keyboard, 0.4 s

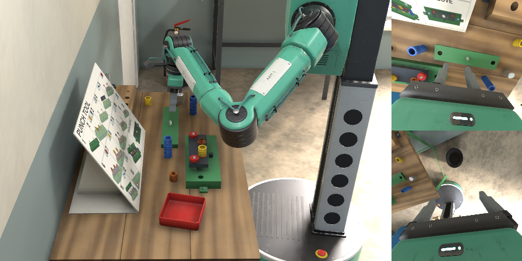R 36 626 2007, 0 100 0, 14 0 99, 110. L -62 842 1497, -9 100 -1, -3 1 100, 42. Base. Camera 962, 1 53 85, 100 -2 0

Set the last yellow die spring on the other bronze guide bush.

L> a38 f20 w79 l2
